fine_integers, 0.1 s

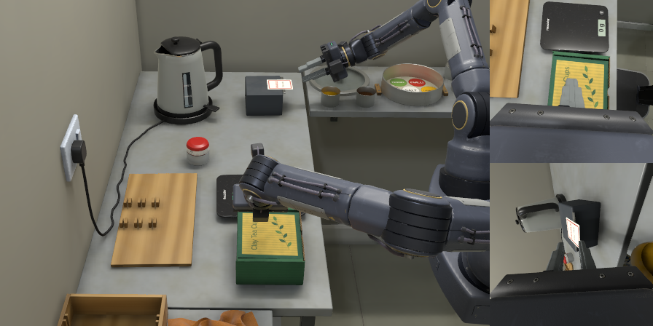R 484 -607 109, 91 20 -37, -37 -5 -93, 25. L 565 83 134, 5 -56 -82, -100 -9 0, 0. Base. Camera 498 1170 1046, 7 -81 -58, -100 -10 1
48362,-60699,10889,-15800,13165,-8493,2483,56520,8267,13409,19694,-18009,6092,0,0,0,0

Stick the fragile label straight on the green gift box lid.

48929,-60528,10273,-15801,13165,-8491,2483,56505,8281,13442,19693,-18011,6089,47,0,-1,0
